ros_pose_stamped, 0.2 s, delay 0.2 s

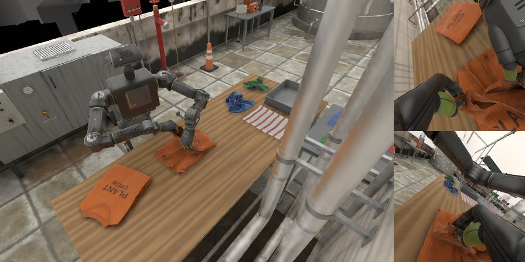R 359 101 141, -6 35 -94, -1 94 35, 0, tips 16 47 121, 21 59 126, 4 55 124, -13 51 122, -27 53 109. L 527 125 143, -7 34 -94, -30 89 35, 0, tips 16 -43 122, 22 -58 125, 4 -58 125, -13 -53 122, -27 -54 109. Base. Camera 1336 -305 1113, -62 38 -68, 54 84 -4
right_pose: {position: {x: 0.3592, y: 0.1009, z: 0.1413}, orientation: {x: 0.013, y: -0.984, z: -0.177, w: 0.030}}
right_gripper: {position: 0.0000}
right_thumb: {thumb_x: 0.0157, thumb_y: 0.0466, thumb_z: 0.1212}
right_index: {index_x: 0.0213, index_y: 0.0585, index_z: 0.1258}
right_middle: {middle_x: 0.0039, middle_y: 0.0548, middle_z: 0.1243}
right_ring: {ring_x: -0.0126, ring_y: 0.0514, ring_z: 0.1217}
right_little: {little_x: -0.0273, little_y: 0.0533, little_z: 0.1092}
left_pose: {position: {x: 0.5265, y: 0.1247, z: 0.1432}, orientation: {x: 0.158, y: -0.971, z: -0.179, w: 0.009}}
left_gripper: {position: 0.0000}
left_thumb: {thumb_x: 0.0162, thumb_y: -0.0435, thumb_z: 0.1222}
left_index: {index_x: 0.0221, index_y: -0.0580, index_z: 0.1255}
left_middle: {middle_x: 0.0040, middle_y: -0.0575, middle_z: 0.1252}
left_ring: {ring_x: -0.0131, ring_y: -0.0526, ring_z: 0.1216}
left_little: {little_x: -0.0274, little_y: -0.0541, little_z: 0.1094}
base: {forward: 0.0000, left: 0.0000, turn_left: 0.000}

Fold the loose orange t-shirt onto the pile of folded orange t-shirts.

right_pose: {position: {x: 0.3675, y: 0.0582, z: 0.1034}, orientation: {x: 0.013, y: -0.975, z: -0.217, w: 0.038}}
right_thumb: {thumb_x: 0.0189, thumb_y: 0.0675, thumb_z: 0.1101}
right_index: {index_x: 0.0200, index_y: 0.0403, index_z: 0.1185}
right_middle: {middle_x: 0.0040, middle_y: 0.0490, middle_z: 0.1214}
right_ring: {ring_x: -0.0126, ring_y: 0.0513, ring_z: 0.1217}
right_little: {little_x: -0.0272, little_y: 0.0533, little_z: 0.1093}
left_pose: {position: {x: 0.5353, y: 0.0818, z: 0.1076}, orientation: {x: 0.157, y: -0.962, z: -0.223, w: 0.009}}
left_thumb: {thumb_x: 0.0191, thumb_y: -0.0674, thumb_z: 0.1101}
left_index: {index_x: 0.0198, index_y: -0.0417, index_z: 0.1190}
left_middle: {middle_x: 0.0040, middle_y: -0.0504, middle_z: 0.1216}
left_ring: {ring_x: -0.0130, ring_y: -0.0520, ring_z: 0.1214}
left_little: {little_x: -0.0274, little_y: -0.0549, little_z: 0.1094}
base: {forward: 0.0000, left: -0.0001, turn_left: 0.000}
